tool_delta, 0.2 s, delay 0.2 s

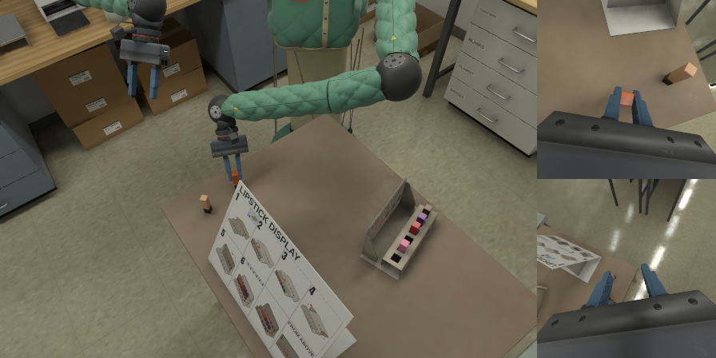R -371 678 787, -20 77 -61, -95 0 32, 50. L -184 1016 765, 9 80 -60, -99 0 -15, 19. Base. Camera 1931, -6 80 59, 100 8 0

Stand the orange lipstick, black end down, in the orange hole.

R500500500500500500500 L543455496496500506481 B500500500
